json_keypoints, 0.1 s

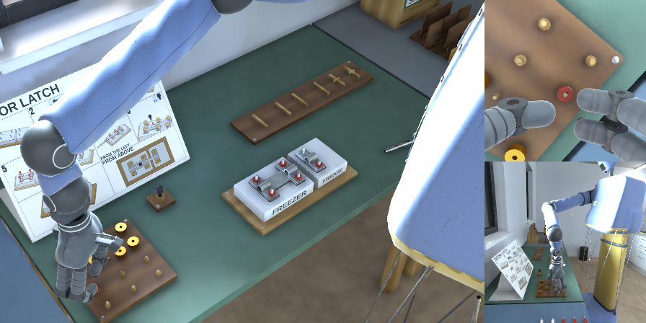R 676 293 44, 0 1 -100, -23 97 1, 18, tips 0 -21 159, 15 20 160, -15 20 160. Base. Camera 49 766 1111, 36 -61 -71, -86 -52 1
{"arm": {"points": [676.3, 292.4, 163.7, 680.3, 274.8, 43.6, 671.5, 311.6, 43.9], "thumb": [0.0, -20.7, 158.6], "index": [15.2, 19.7, 160.3], "middle": [-15.2, 19.6, 159.8]}, "base": [0.0, 0.0, 0.000]}

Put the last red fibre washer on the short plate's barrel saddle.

{"arm": {"points": [675.8, 292.5, 159.6, 679.9, 274.8, 39.4, 670.9, 311.8, 39.7], "thumb": [0.0, -20.8, 158.6], "index": [15.2, 19.7, 159.6], "middle": [-15.2, 19.7, 159.7]}}
